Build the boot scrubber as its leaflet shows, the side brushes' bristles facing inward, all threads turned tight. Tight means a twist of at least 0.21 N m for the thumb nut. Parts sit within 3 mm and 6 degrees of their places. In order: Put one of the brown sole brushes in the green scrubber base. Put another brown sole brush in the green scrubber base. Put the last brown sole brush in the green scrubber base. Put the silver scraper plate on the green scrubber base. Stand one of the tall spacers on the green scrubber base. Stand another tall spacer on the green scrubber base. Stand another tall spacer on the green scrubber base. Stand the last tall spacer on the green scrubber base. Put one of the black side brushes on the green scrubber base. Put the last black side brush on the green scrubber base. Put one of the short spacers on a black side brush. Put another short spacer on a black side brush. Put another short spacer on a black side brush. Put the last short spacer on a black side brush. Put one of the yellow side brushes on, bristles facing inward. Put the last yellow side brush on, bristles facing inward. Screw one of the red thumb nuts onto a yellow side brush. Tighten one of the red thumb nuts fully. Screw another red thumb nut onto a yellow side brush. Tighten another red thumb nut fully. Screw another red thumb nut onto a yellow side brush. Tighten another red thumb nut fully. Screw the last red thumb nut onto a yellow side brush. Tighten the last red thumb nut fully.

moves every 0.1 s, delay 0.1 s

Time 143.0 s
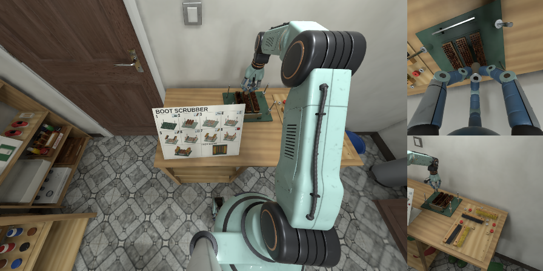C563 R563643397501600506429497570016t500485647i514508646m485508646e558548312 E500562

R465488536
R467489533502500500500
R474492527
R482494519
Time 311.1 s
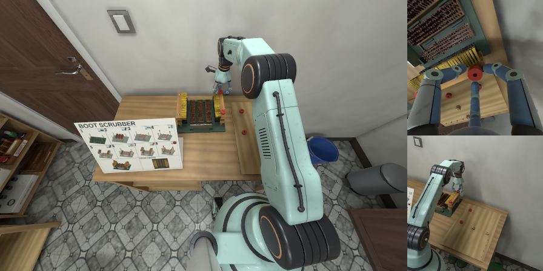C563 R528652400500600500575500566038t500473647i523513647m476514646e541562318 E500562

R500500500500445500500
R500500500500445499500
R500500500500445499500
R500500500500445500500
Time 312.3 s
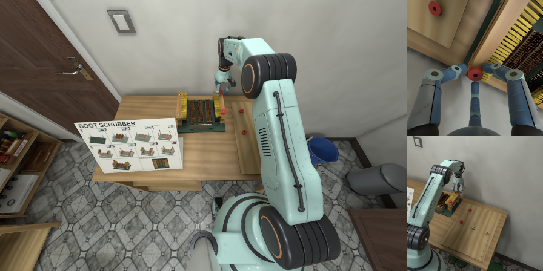C563 R528652400500600500401500489038t500473647i523513647m476514646e541562318 E500562

R500500500500444500500
R500500500500444499500
R500500500501445499500
R500500500500445500500
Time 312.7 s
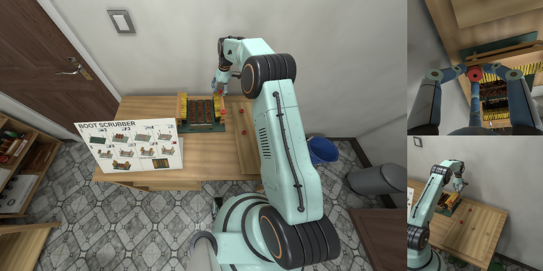C563 R528652400500600500443500418038t500473647i523513647m476514646e541562318 E500562

R500500500500450500500t500506499i496498500m504498500
R500500500500468500500
Rt500506500i495498500
Rt500504500i495497500m504498500
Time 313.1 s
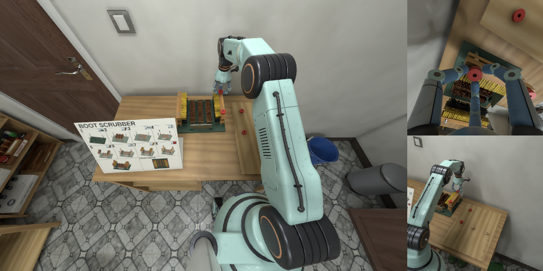C563 R528652400500600500498500400030t500478646i520511647m479512646e541562318 E500562

Rt500499500i496497500
Ri500499500m504498501
Rt500505499i496498498m503498499
Rt500508498i492496496m506496497
R500501501500504500500t500507498i493497497m505497497
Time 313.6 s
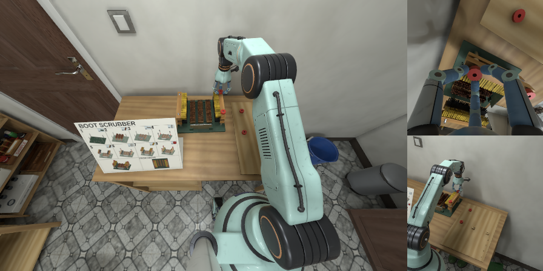C563 R528652400500600500498500400026t500479647i518510647m482511647e541562318 E500562

R500501500500523500500i494496497
R500500500500544500500
R500500500500553500500i493496497m505496497
R500500500500554500500m506496497
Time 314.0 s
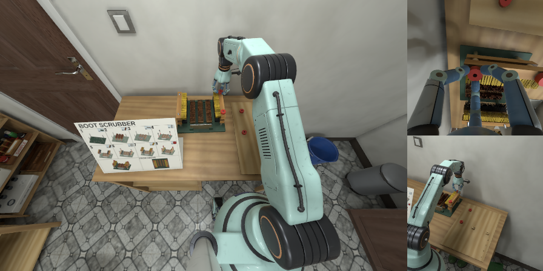C563 R528652400500600500454500411025t500480647i517510647m482511646e541562318 E500562

R500500500500555500500
R500500500500556501500i492496497
R500500500500556501500
R500500500500556500500
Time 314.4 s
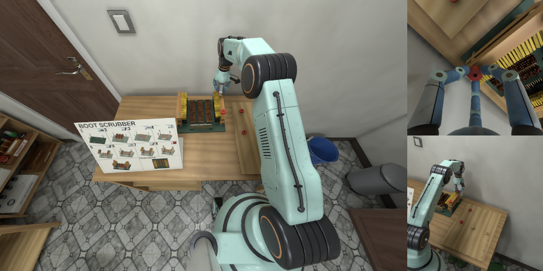C563 R528652400500600500403500474025t500480647i518510647m482512646e541562318 E500562

R500500500500556500500
R500500501500555501500
R500500501500554501500
R500500500500556500500
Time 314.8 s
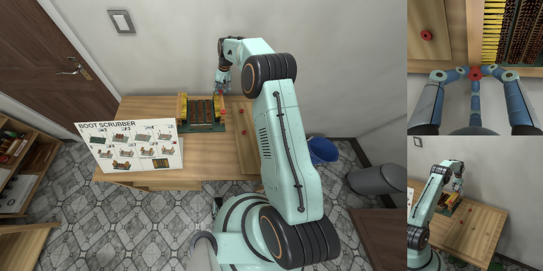C563 R528652400500600500416500555025t500480647i518510647m482511646e541562318 E500562

R500501500500556500500
R501501501500556501500t500506498i492497497m505496498
R501500500500555501500
R501500500500556500500
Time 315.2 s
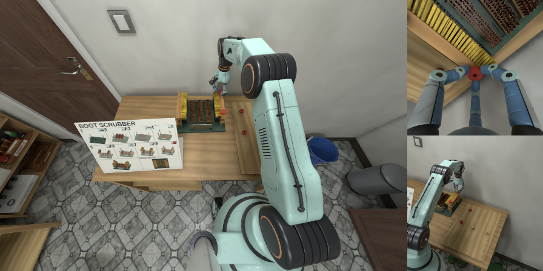C563 R528653400500600500486500599025t500480647i518510647m483511646e541562319 E500562

R501501501500554500500
R501501500500555500500
R501500500500555500500t500506497i491497496m504496498
R501500500500555500500
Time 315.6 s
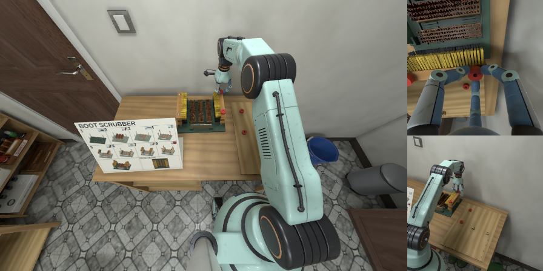C563 R527653400500600500564500577025t500480647i518510647m482511646e541562319 E500562

R501501500500556501500
R501500500500552501500
R501500500500532500500
R501500499500511500500
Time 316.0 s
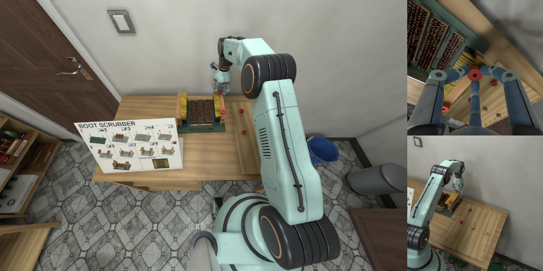C563 R527653400499600500599501510025t500480646i517510647m482511646e541562319 E500562

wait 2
Rt500505498i494498497m504498498
Rt500502499i498499499m501499499
Rt500499500i501500500m499501500
Rt500497500i502502500m497502500
R500500500t500495500i504503500m495503500
Rt500495500i505504500m496502500
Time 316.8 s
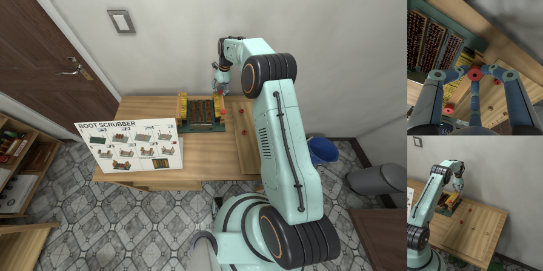C563 R528653400499600500600501505028t500477647i519511647m481511646e541562318 E500562

Rt500497500i504502500
hold
R500500500500496499500
R500500500500476499500
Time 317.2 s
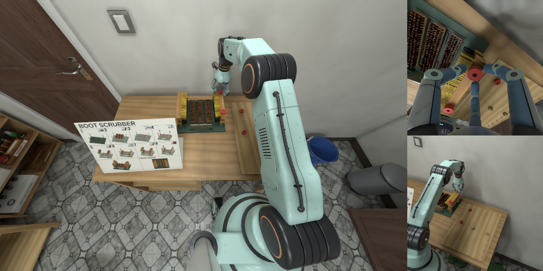C563 R528653400500600500600500506038t500473647i523514647m477514646e541562318 E500562

R500500500500456500500
R500500500500446500500
R500500500500445500500
R500500500500444500500
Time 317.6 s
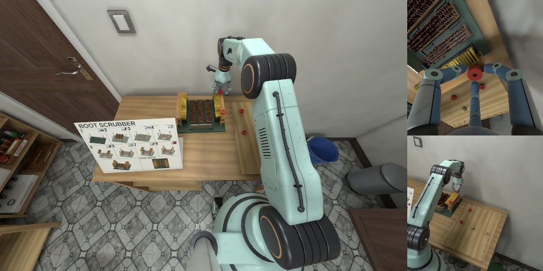C563 R528653400500600500582500557038t500473647i523514647m477513646e541562318 E500562

R500500500500445500500
R500500500500445500500
R500500500500446499500
R500500500500446499500
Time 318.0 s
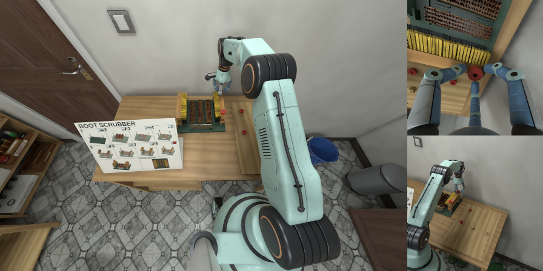C563 R528653400500600500510500599038t500473647i524514647m477513646e541562318 E500562

R500500500500445500500
R500500500500444500500
R500500500500444500500
R500500500500445499500
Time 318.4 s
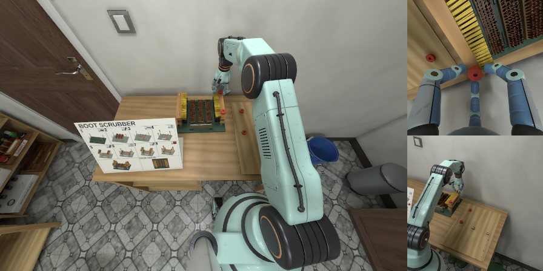C563 R528653400500600500433500574038t500473647i524514647m477513646e541562318 E500562

R500500500500444499500
R500500500500445500500
R500500500500445500500
R500500500500445500500
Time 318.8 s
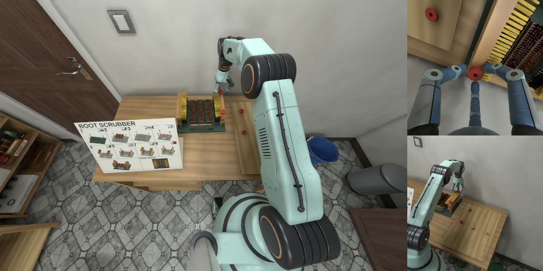C563 R528653400500600500400500499038t500473647i524514647m477513646e541562318 E500562

R500500500500444499500
R500500500501445499500
R500500500500445500500
R500500500500445500500
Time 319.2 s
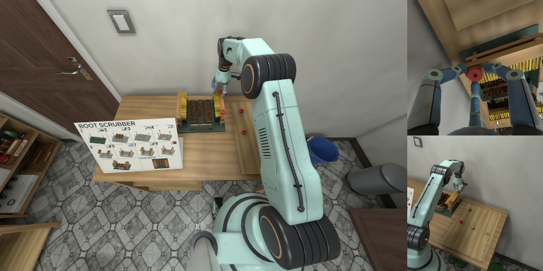C563 R528653400500600500434500425038t500473647i524514647m477513646e541562318 E500562

R500501500500449500500t500505500i496497500m504498500
R500500500500468500500
R500500500500489500500t500505500i496497500
Rt500505500i495498500m504498500
